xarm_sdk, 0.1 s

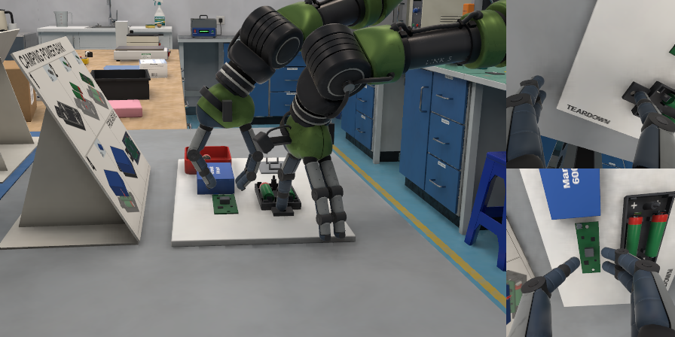R 522 159 874, 0 0 -100, -99 -15 0, 31, tips 0 -24 145, 12 24 147, -12 24 147. L 397 259 850, -1 3 -100, 47 -88 -3, 126, tips 0 75 145, 12 -74 147, -12 -74 147. Base. Camera 431 1154 1149, 5 -97 -25, -100 -5 1
right.set_servo_cartesian([521.9, 158.6, 874.0, -180.0, -0.2, -81.1])
right.set_gripper_position(210)
right.move_thumb(0.0, -24.4, 145.1)
right.move_index(11.5, 23.6, 146.6)
right.move_middle(-11.5, 24.1, 146.6)
left.set_servo_cartesian([396.9, 258.5, 850.0, -178.2, -0.5, 27.9])
left.set_gripper_position(850)
left.move_thumb(0.0, 75.0, 144.6)
left.move_index(11.5, -74.1, 146.5)
left.move_middle(-11.5, -74.1, 146.5)
base.move(0.0, 0.0, 0.0)

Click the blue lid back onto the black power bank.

right.set_servo_cartesian([522.6, 159.3, 872.9, -179.9, -0.2, -81.1])
right.set_gripper_position(207)
right.move_thumb(0.0, -24.4, 145.0)
right.move_index(11.5, 23.7, 146.4)
right.move_middle(-11.5, 24.1, 146.5)
left.set_servo_cartesian([394.0, 259.7, 840.3, -174.7, -0.1, 28.1])
left.set_gripper_position(790)
left.move_thumb(0.0, 68.0, 148.6)
base.move(-0.1, 0.2, 0.0)
